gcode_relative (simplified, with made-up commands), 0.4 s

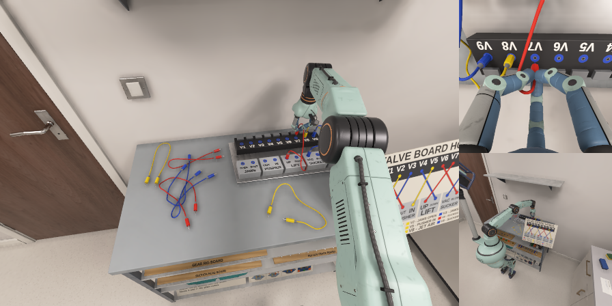R 683 -165 963, 9 -3 -100, 45 89 1, 1, tips 0 -9 147, 7 3 145, -7 6 147. Base. Camera 52 202 1523, 67 -7 -74, -10 -99 0

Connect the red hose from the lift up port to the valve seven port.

G91 G1 X-4.7 Y-1.4 Z-3.6 A1.3 B-0.1 C0.0 S0.0
